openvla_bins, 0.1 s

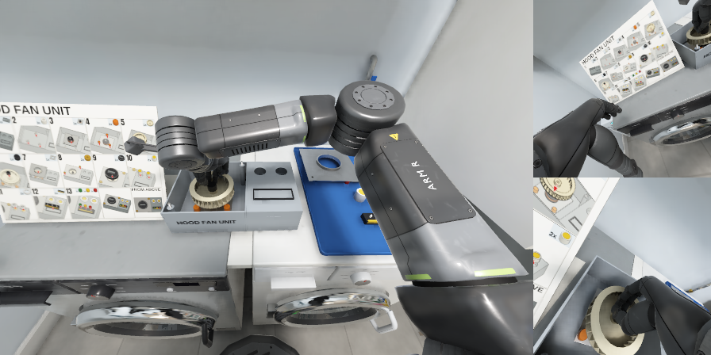R -159 17 500, -6 73 68, 8 -67 74, 0, tips 27 46 119, 23 57 124, 6 61 126, -10 43 56, -22 42 51. L -497 143 162, -5 74 67, 25 66 -71, 96, tips 15 12 123, 21 -106 124, 4 -106 125, -13 -107 122, -28 -104 102. Base. Head -20 35. Camera 443, 5 -74 -67

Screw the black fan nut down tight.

128 128 128 128 128 128 23 128 128 128 128 128 128 128 129 128 128 128 129 129 127 129 128 128 128 128 128 128 255 128 128 128 128 128 128 128 128 128 128 128 128 128 128 128 128 128 128 128 128
